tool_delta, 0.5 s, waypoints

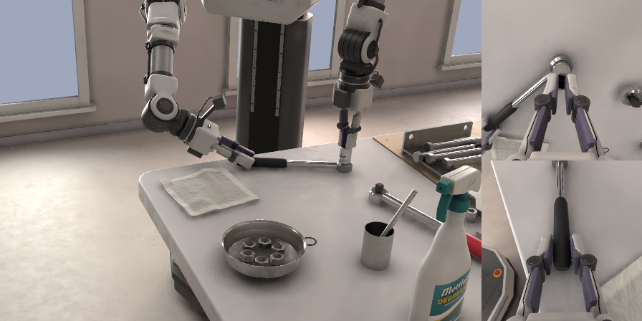R 38 685 1396, 89 46 -2, -2 1 -100, 22. L 261 632 1393, 0 100 0, 70 0 -72, 9. Camera 706, 2 44 90, 100 -4 0

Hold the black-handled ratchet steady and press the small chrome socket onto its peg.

R499503501501500500478 L500501494501500500501
